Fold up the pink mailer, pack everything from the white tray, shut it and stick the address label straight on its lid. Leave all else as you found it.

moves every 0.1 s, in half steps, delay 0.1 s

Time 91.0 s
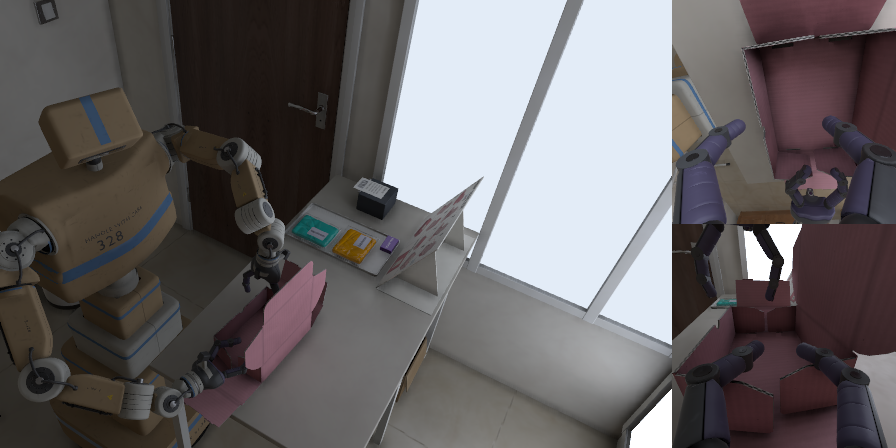C542 R469806460569505572573501431033t500471646i500520645e366781416 L479794497492600495574502433076t500546646i500454647e459713551

L544464551490560480500t500497500i500505500
Ri500508501 L546464551490562480500t500494500i500505500
L545468553490560480500t500492500i500503500
L551472557491562478500t500496500i500512499
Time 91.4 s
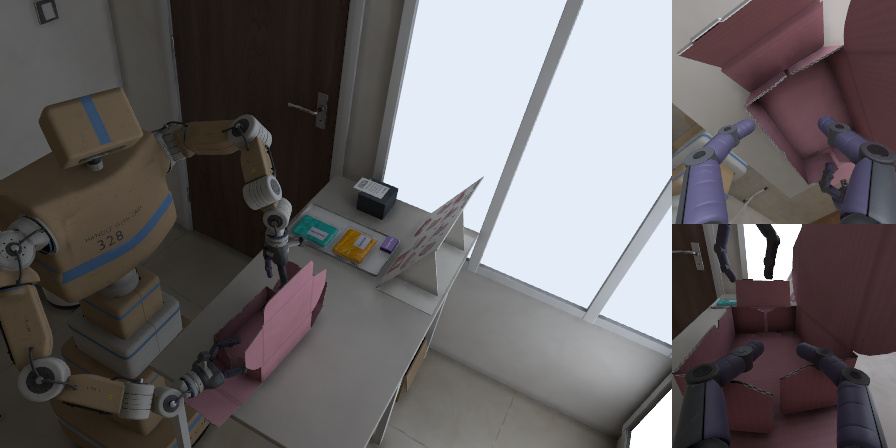C542 R469806460569506572573501431033t500471646i500521645e366781416 L488787508504599488537487408063t500542646i500462647e463704567

L558482561491562478500t500498500i500502500
L561490563490560480500t500493499i500510498
L567498565490560480500t500497500i500496500e523522582
L572504568490562480500e525538582
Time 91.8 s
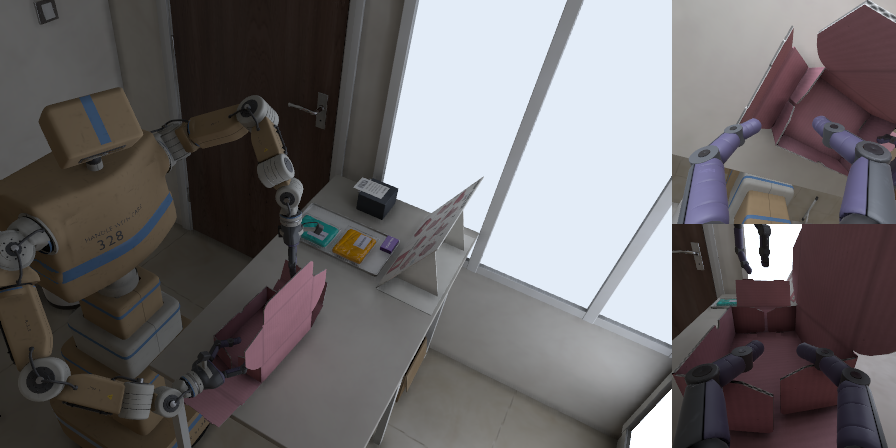C542 R469806461569506572573501431033t500471646i500521645e366781416 L501784520511597477490478403049t500535646i500470646e467703585

L573512571492562480500e521544577
L562520561492554480500t500501500e516544558
L544542540494540485500e515546539
L523562518495526490500
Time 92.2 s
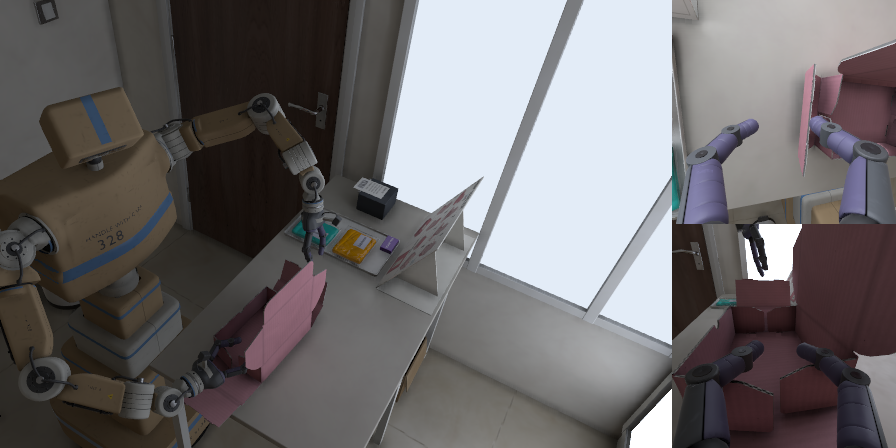C542 R469806461569506572572501431033t500471646i500521645e366781416 L516788533513593466449476417053t500535646i500465646e471713598

L502572494497512495500
L485562476497504497500
L473528460494502498500
L467494453491502497500
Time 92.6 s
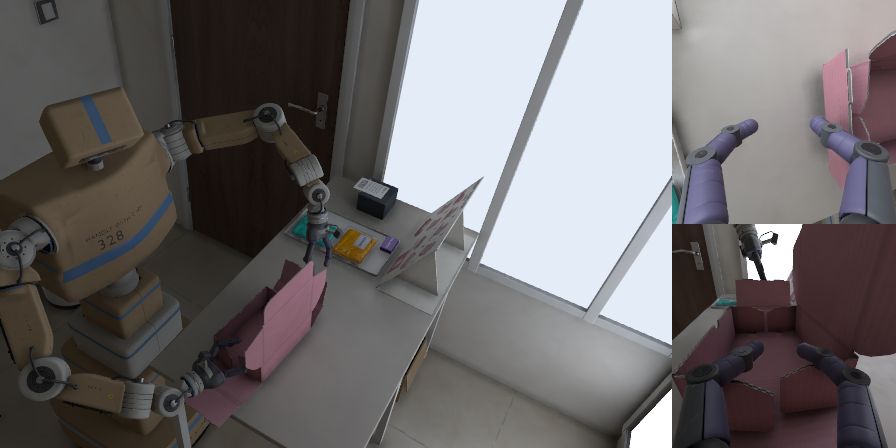C542 R470806461569506572573501431033t500471646i500521645e366781416 L516802531512592462441476423054t500535646i500465646e473720598

L465478446488504498500
L465476446485504499500
L466482444483506501500
L466488444483506501500
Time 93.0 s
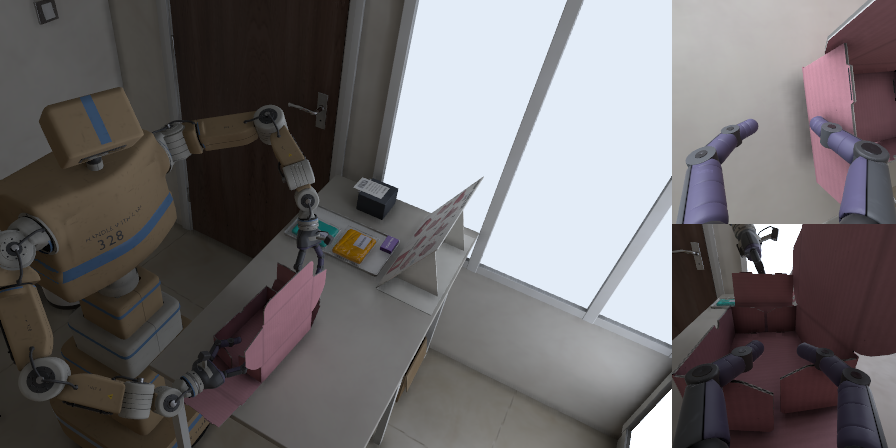C542 R469806461569506572573501431034t500471646i500521645e366781416 L509798520512588454439470427054t500535646i500465646e473720598

L466496444484506499500
L464506444482506498500
L467520447482506498500
L469532454483506501500t500502500
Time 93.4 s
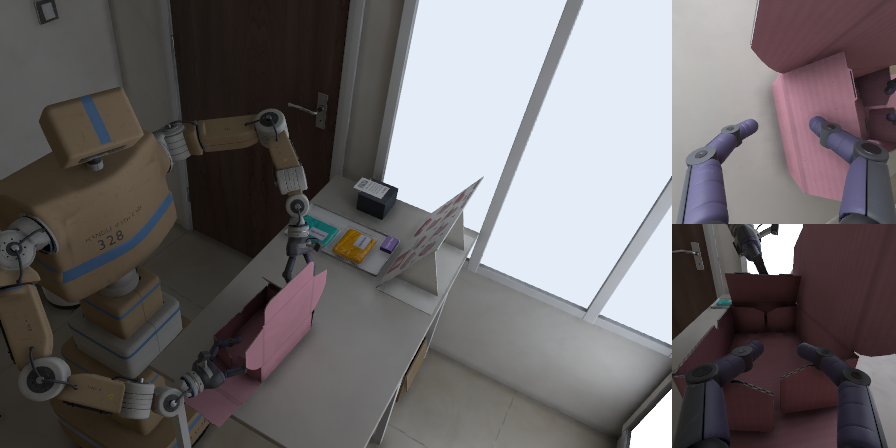C542 R469806461569506572573501431034t500471646i500521645e366781416 L502798508511581443436462434053t500535646i500465646e474725596

L470540469487506500500t500502501
L472540482t500503501
L472526495
L477510501
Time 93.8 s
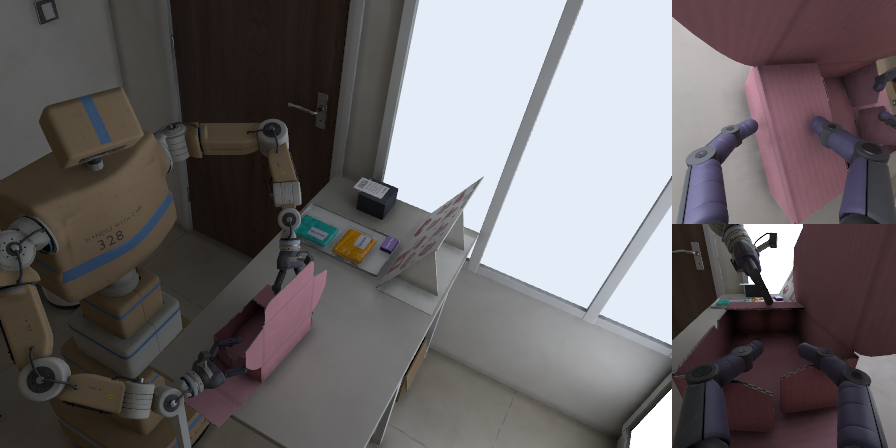C542 R469806461569506572572501431034t500471646i500521645e366781416 L496806501509577437434457439055t500537646i500465646e475731595

L485502501
hold
Lt500496499i500507499
L497500501t500494499i500510499
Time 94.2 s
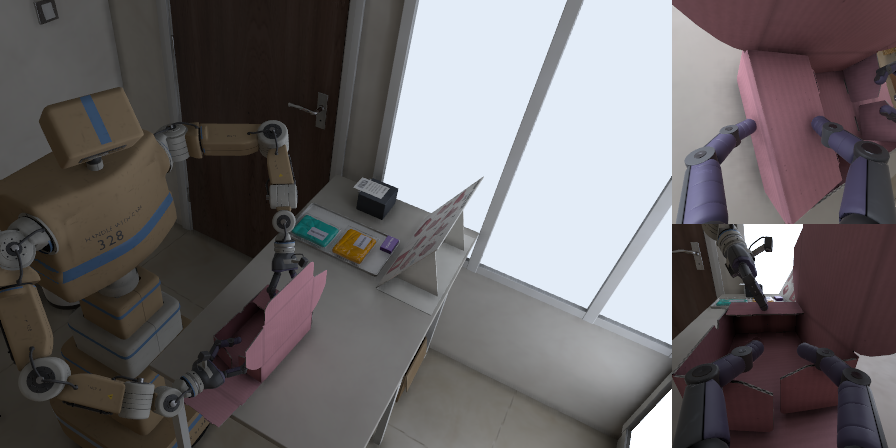C542 R469806461569506572573501431034t500471646i500521645e366781416 L494807502509577437434457439057t500537646i500463646e475731596

L495504503504498499500
L491512503513494498500t500494499i500510499
L485520506520492496500e499478460
L483524507525490496500e498480449
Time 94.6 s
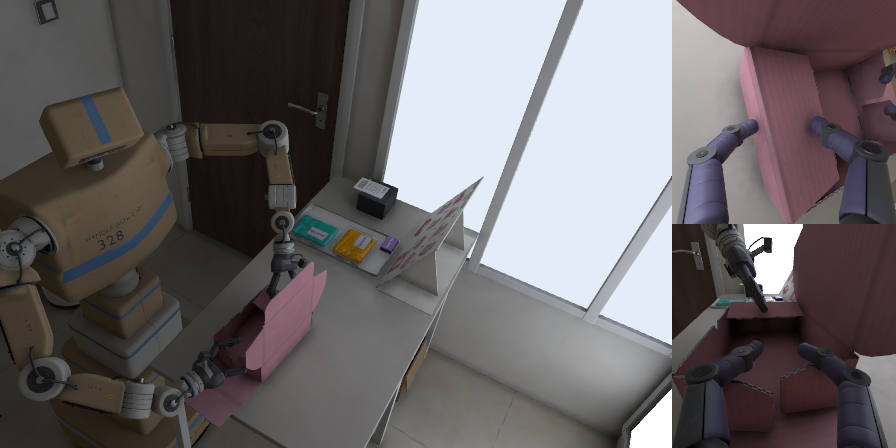C542 R470806461569506572572501431034t500471646i500521645e366781416 L493809502511580441435461434050t500534646i500467646e475729592

L480526508529488495500t500495500i500509499
L480526508529488495500i500508499
L482526511528490492500t500496500i500508499
L484526511524490491500t500495500i500509499
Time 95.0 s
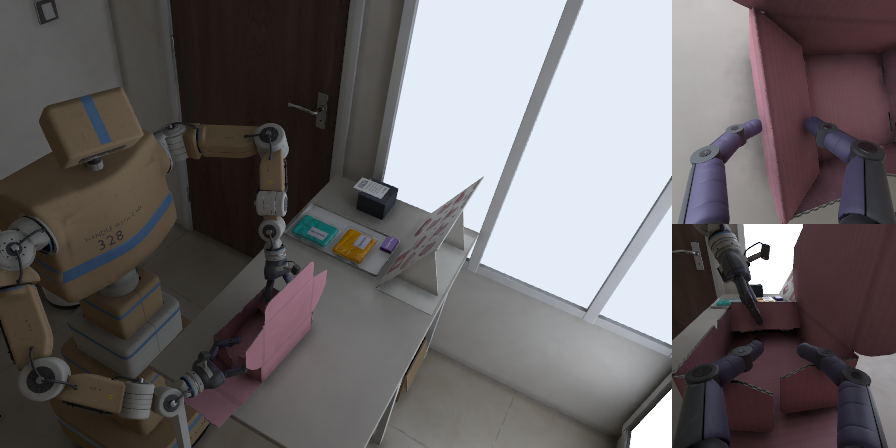C542 R469806461569506572573501431034t500471646i500521645e366781416 L490815505519589459440478423041t500529645i500471646e474726580

L486522510518490489500t500494499i500510498
L488518511513494492500t500493499i500511498
L491512509508496494500t500493498i500512497
L495506509505498497500t500492498i500513497
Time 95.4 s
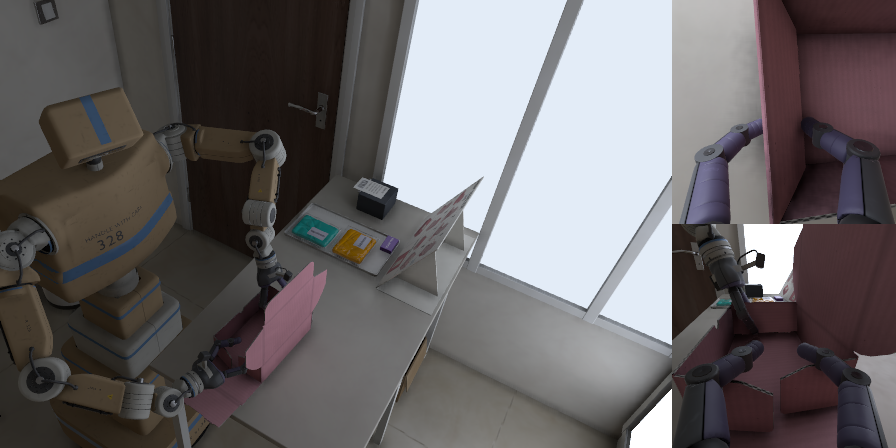C542 R469806461569506572573501431034t500471646i500521645e366781416 L488819507526592471443490418031t500525645i500477645e472726574

L499504508t500491498i500513497
L502504507t500490498i500513497
L501502509t500489497i500513496
L501502509t500488497i500514496
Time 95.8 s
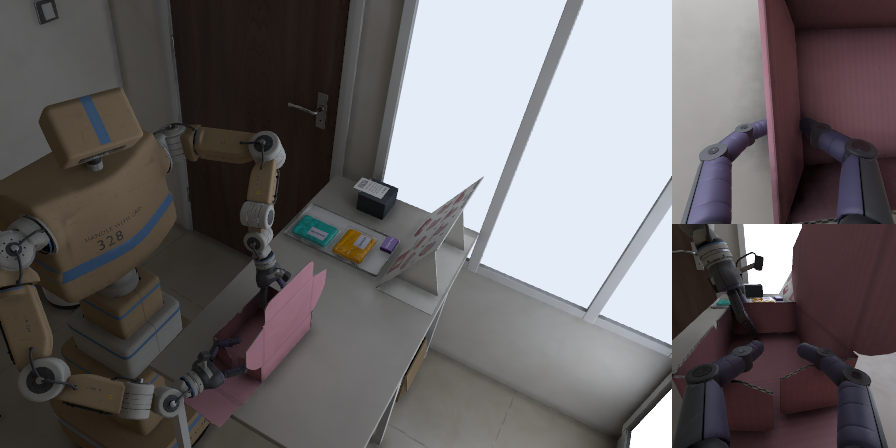C542 R469806460569506572572501431034t500471646i500521645e366781416 L488820508527592472444492418025t500523645i500481644e473727574

L501502509t500486496i500515495
L501502509t500485495i500515495
L503502509t500484495i500516495
L503502509t500483494i500516494
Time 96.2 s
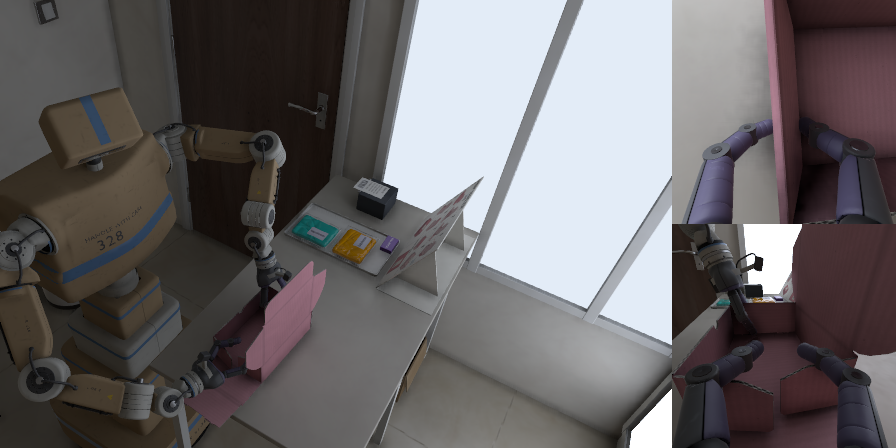C542 R469806460569506572572501431034t500471646i500521645e366781416 L488820509527592472444492418020t500522645i500485644e473727575

L503500509t500481493i500516494
L501500509t500480493i500517494
Lt500480492i500517493
Lt500479491i500518492
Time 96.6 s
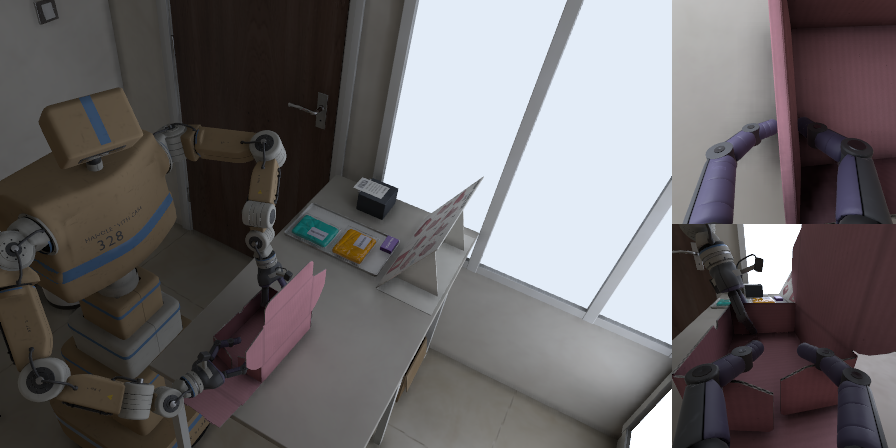C542 R469806460569506572573501431034t500471646i500521645e366781416 L489820509527592472443492418014t500519645i500488643e473727575

Lt500478491i500520492
Lt500478490i500520491
Lt500477489i500521490
Lt500477489i500522490
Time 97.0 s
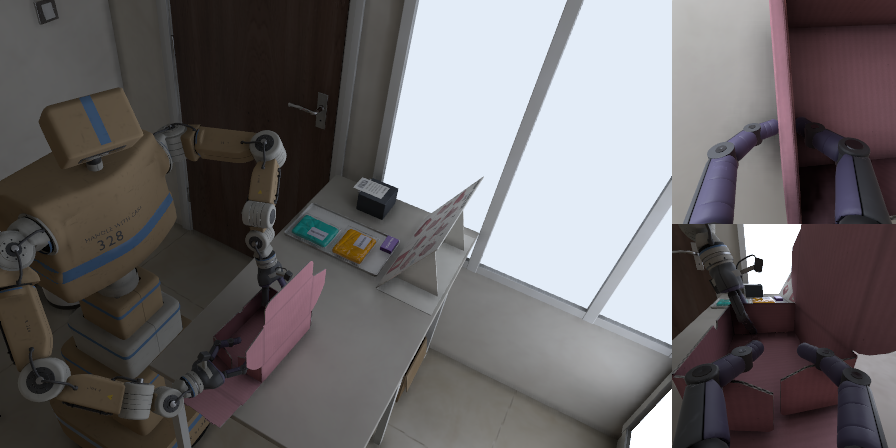C542 R469806460569506572573501431034t500471646i500521645e366781416 L489821510527592473443492418011t500517645i500490643e473727575

Lt500476488i500523489
Lt500475488i500524489
L501498504497500501500t500475487i500525488
L504496508495502503500
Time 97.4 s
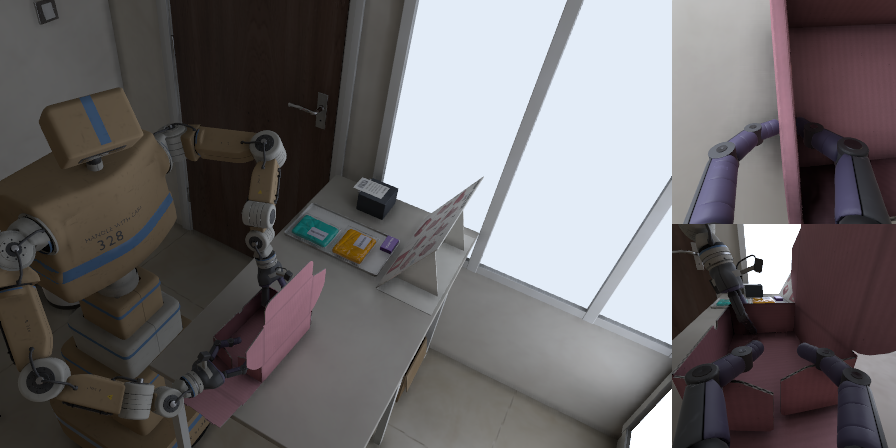C542 R469806460569506572573501431034t500471646i500521645e366781416 L489821510527592472443492418009t500516645i500490643e473727576

L505496510492504506500t500474486i500526487
L506496513489504509500
L505496510486506510500t500472484i500525486
L503494509484506509500
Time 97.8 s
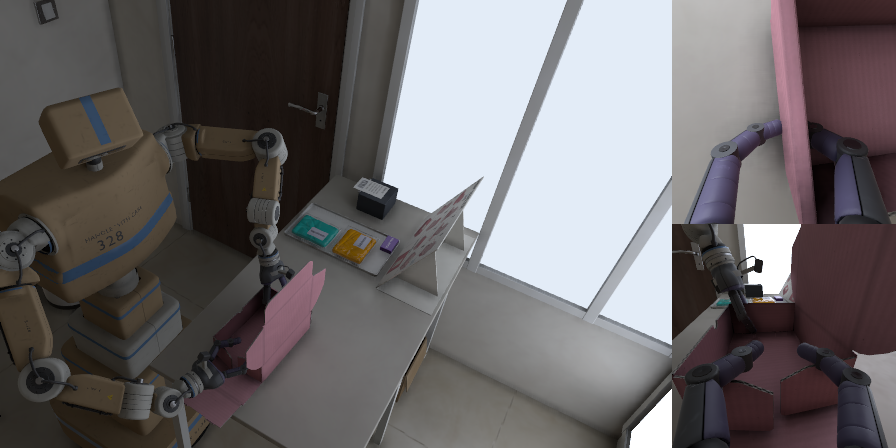C542 R469806460569506572572501431034t500471646i500522645e366781416 L489821511522592466442484420005t500516645i500494642e474729583

L501494504482506509500t500471482i500524486
L499494502484508509500
L499494497487506508500t500469481i500525486
L497494495494502504500
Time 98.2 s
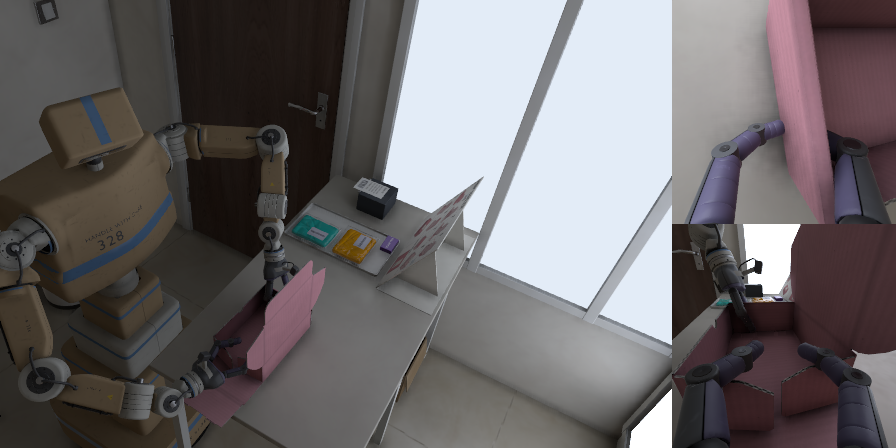C542 R470806460569506572572501431034t500471646i500522645e366781416 L490820511514589456439473425005t500516645i500494641e475731590

L496494494503498497500t500473484i500520491
L494496492514494490500t500479489i500512497
L492496491519490487500t500477487i500516495
L494496492522490486500t500475485i500521490
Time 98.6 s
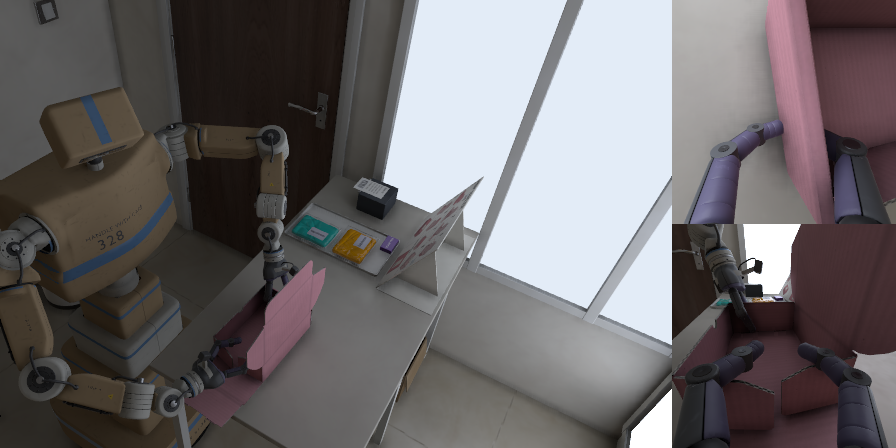C542 R470806461569506572573501431034t500471646i500522645e366781416 L489821511520591463441481422005t500514645i500492642e474729582

L496498494516492489500t500473483i500527485
L497496495t500472482i500532481
hold
Li500532481
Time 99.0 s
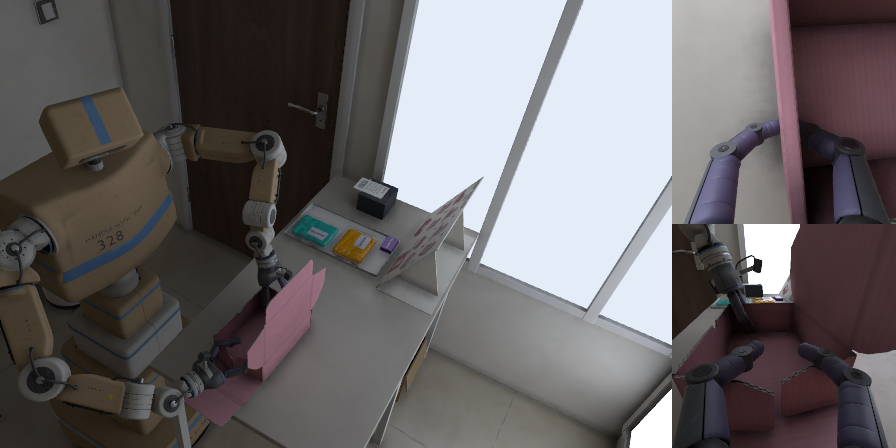C542 R470806461569506572573501431034t500471646i500522645e366781416 L489821510527592473444492418003t500511643i500492643e473727576

hold
Rt500502500i500503501
R496512499t500514498i500490498
R496506499t500525492i500474490
R497492503t500533485i500461478
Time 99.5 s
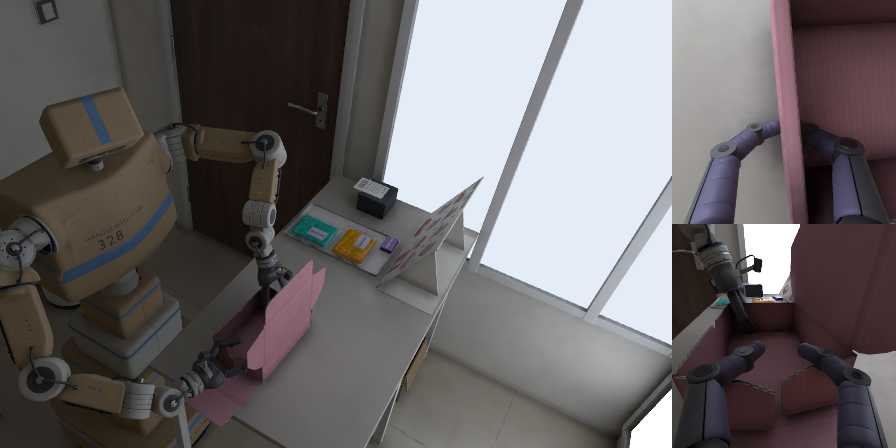C542 R470806460569506572572501431025t500477645i500519644e366781416 L489821510527592473444492418002t500511643i500492642e473727576

R496476511t500529485i500462476
R501456528499502502500t500520490i500472483
R513448544496506505500i500474484
R527456553490510511500t500520490i500473484 Lt500479487i500524489
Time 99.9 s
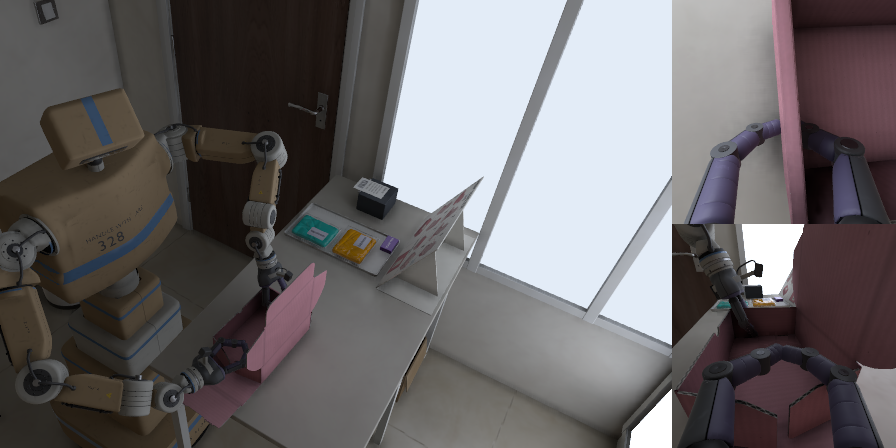C542 R470801464570508571571502430000t500494640i500504639e365780415 L489820509527592472443492418002t500511644i500492642e473727576

R541472554484518518500t500494505i500507507 Lt500484491i500515494
R550484553480522521500t500495505 Lt500489494i500507499
R538490538486518516500t500497504i500505505
R517494518493508508500t500502501i500500502 Li500508498
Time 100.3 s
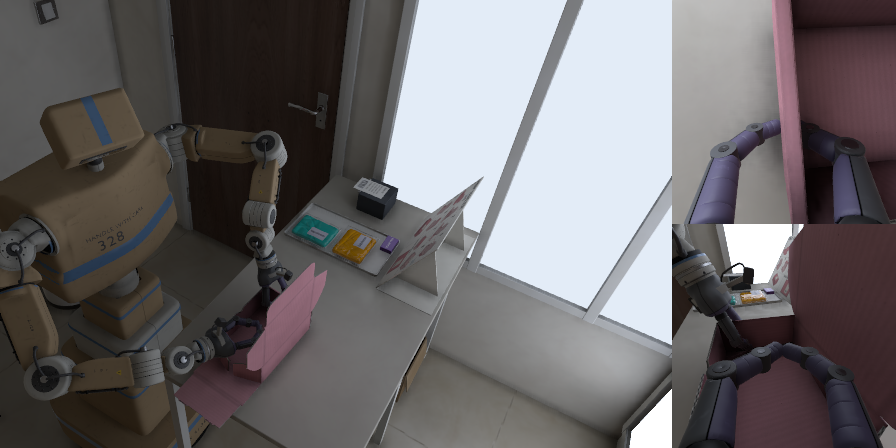C542 R480796474576524561562502422002t500489645i500508645e373778418 L489820510527592472444492418004t500512644i500491643e473727576

Rt500504500i500496500 L497498501t500486494i500511497
Rt500505500
R499496502t500506498i500491496
R507494511497504503500t500518490i500473484 L500498500t500486493i500513495
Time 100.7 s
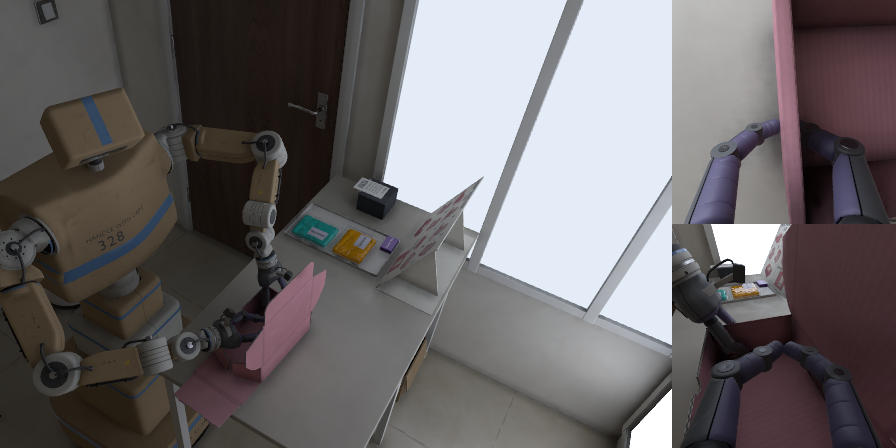C542 R481796475576527559560503420000t500493646i500507647e373778419 L489821510527592472444492418004t500511644i500491644e473727576

R516492520491510508500t500524485i500465476
R532494536487514513500t500517490i500474485 L500498500
R545496553487514515500t500509495i500484492
R553500562490510511500t500502498i500494497
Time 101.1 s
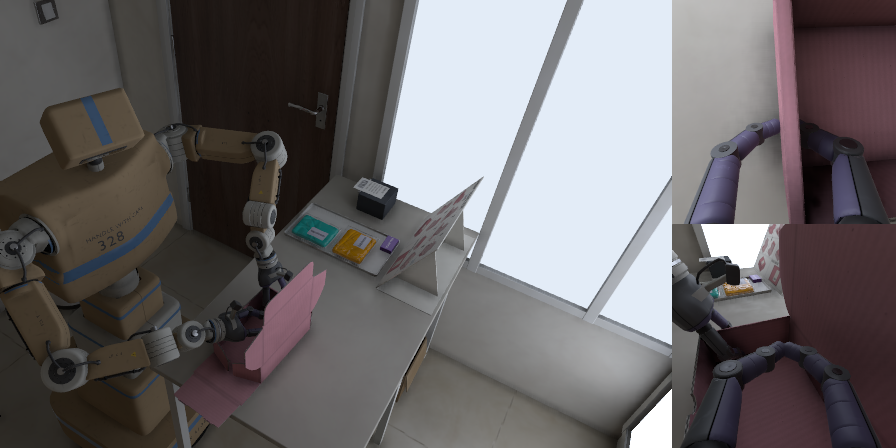C542 R487796481578535551555501416000t500495645i500505646e382776425 L489821510527592472444492418004t500511644i500491644e473727576

R554506565494506506500t500499499i500499499
R554512566
R547516562e547484566
R530520542
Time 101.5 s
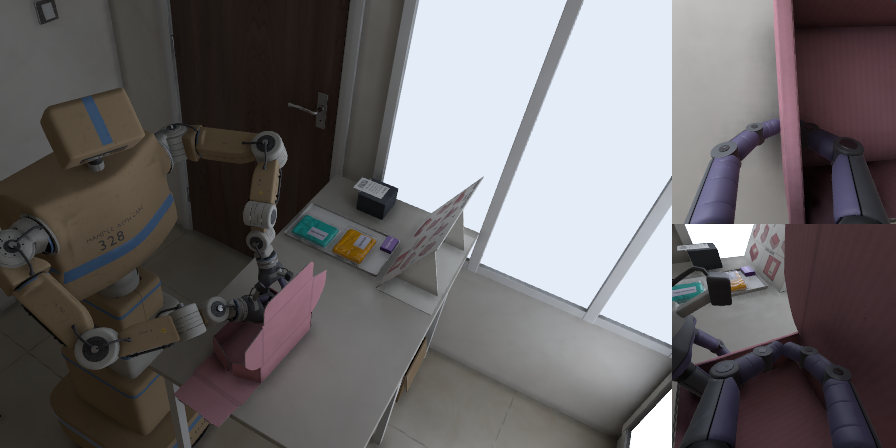C542 R498798494578541547552501414000t500492645i500506646e394773439 L489821510527592472444492418004t500511644i500491644e473727575

R513522519
R503520505t500498501i500501501
R497514501t500500501
Ri500500501
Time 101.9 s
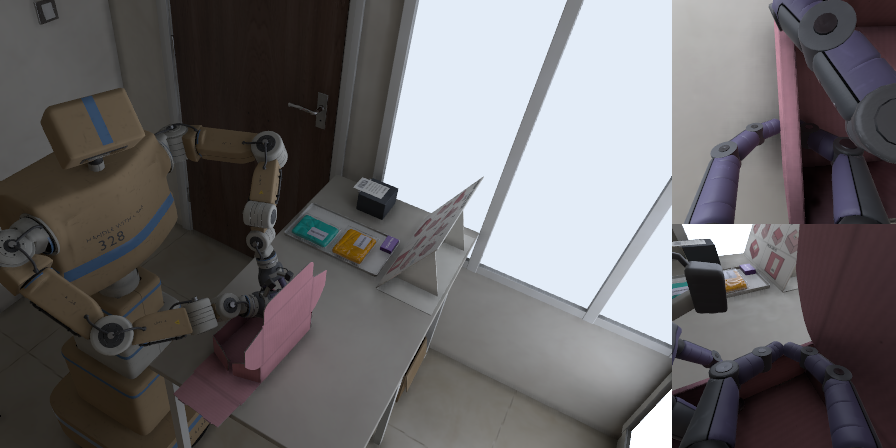C542 R502803498578540547551500414000t500491645i500506646e395773442 L489821510527592472444492418004t500511644i500491644e473727576

Rt500502500
Rt500499500i500501500
Rt500510495i500485492
Rt500521487i500469479
Rt500530479i500458466
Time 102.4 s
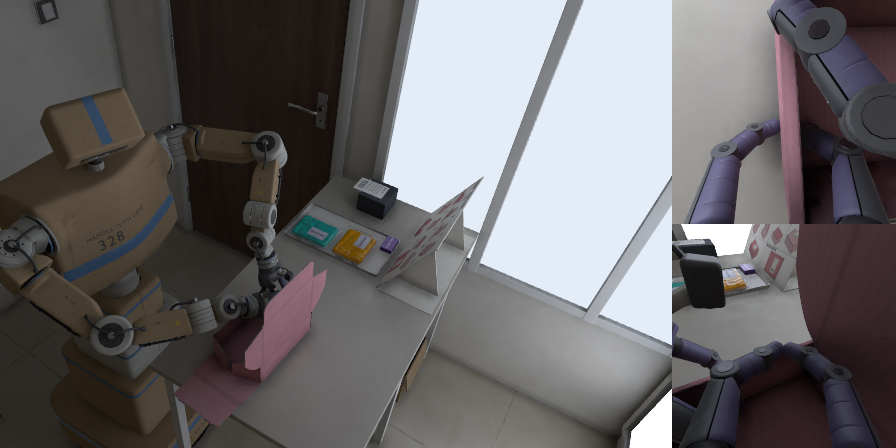C542 R502803499579540547551500414000t500494644i500504645e395773443 L489821510527592472444492418004t500511644i500491644e473727576

Rt500528481i500460468 L498496499
L497496497
hold
hold
hold
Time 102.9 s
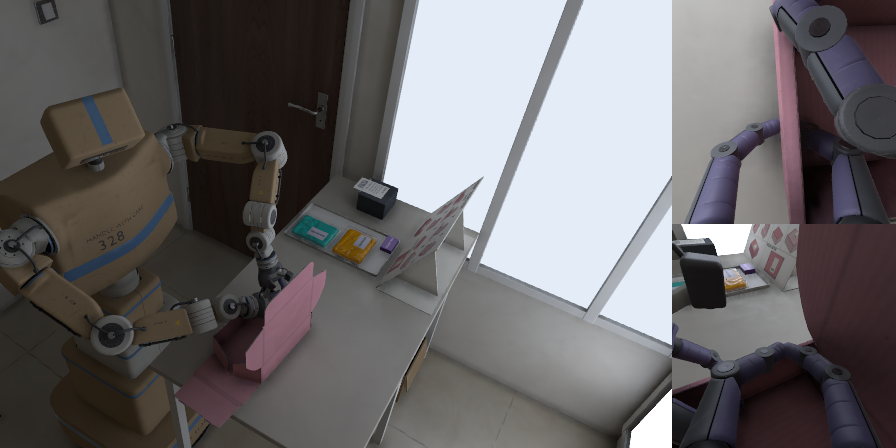C542 R502803499579540547551500414000t500495644i500504645e395774443 L489821509527592472444492418005t500511645i500490645e473727575

Lt500487494i500510497
Lt500491496i500507499
Lt500493497i500504499
Lt500495498i500503500
Lt500497499i500502500
Lt500498499i500502500
R496502499 Lt500498499i500501500
R496510499 L498498499t500498499
R496518499 L498500499t500498499i500501500
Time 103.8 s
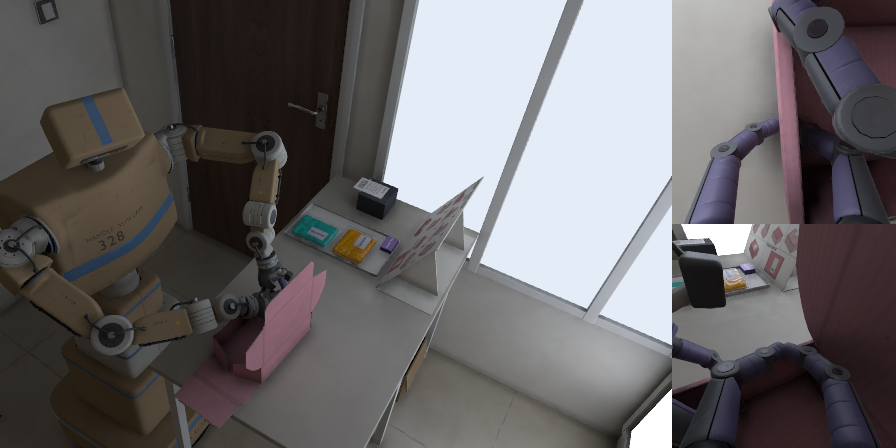C542 R502803499579540547551500414000t500495644i500504644e395774443 L489820509527592472444492418007t500513645i500489646e473727575

R496528499
R496536499
R494540498
R494544498 Li500503499
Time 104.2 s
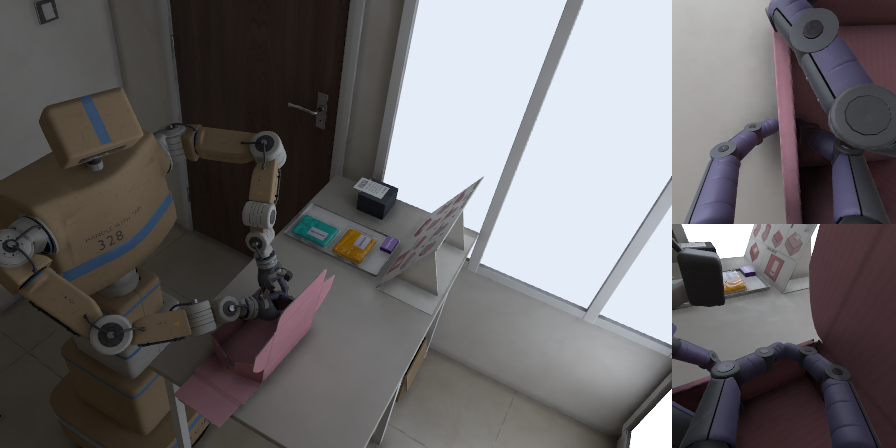C542 R502803499580537548551500414000t500495644i500504644e395775444 L489821509527592472444492418007t500512645i500488646e473728575

R494544498 Lt500499500
hold
hold
Li500504499
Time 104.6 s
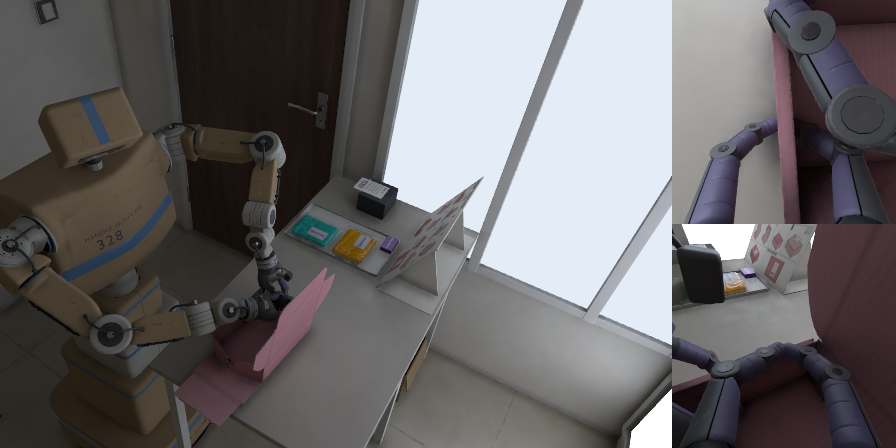C542 R502804499580536548551500414000t500494644i500504644e395775444 L489821509527592472444492418007t500512645i500488646e473728575

Lt500495498i500510496
Lt500490495i500517492
L500502500t500486493i500523488
L498506499t500487494
L498510499
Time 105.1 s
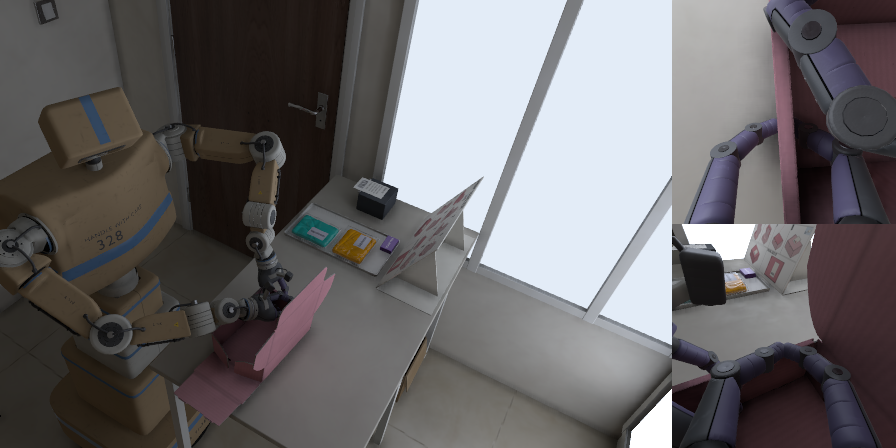C542 R502804499580536548551500414000t500494644i500504644e395775444 L489821509527592472444492418003t500510644i500490645e473728575

L497516501i500522490
L497518501
L497516501501500503500i500522490
hold
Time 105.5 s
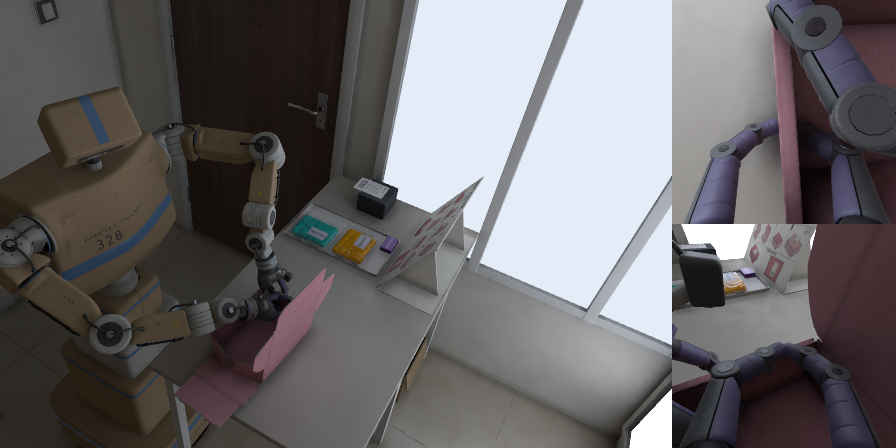C542 R502804499580537548551499414000t500495644i500504644e395775444 L489821509528592472444492418003t500510644i500490644e473729575

hold
R496530501t500527482i500461470 L497504501t500491496i500517493
R496516501t500520488i500470480 L497492501t500497499i500506498
R496502501t500506497i500489495 L499492502t500501500i500499500
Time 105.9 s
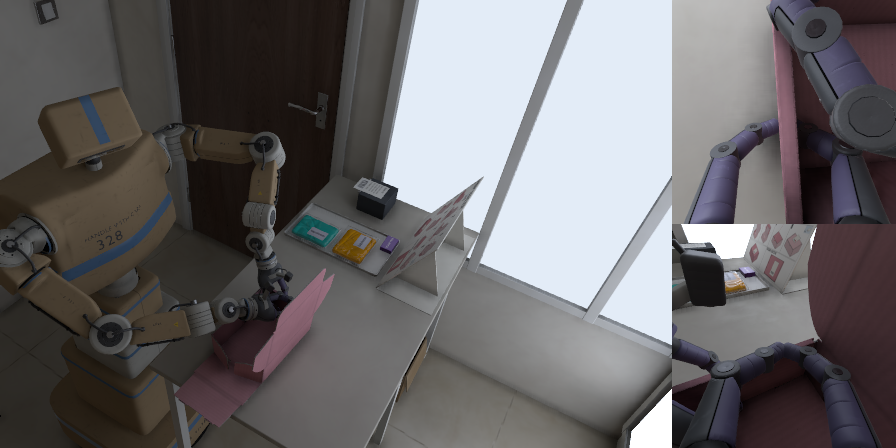C542 R502804499579538547551500414000t500494644i500504644e395775444 L489821509527592473444492418004t500510644i500489645e473728575

R494490498t500495502i500505502 Lt500503500i500497500
R492478497t500495502i500507502 L497494501
R490468492
R487468487i500504501 L496496501
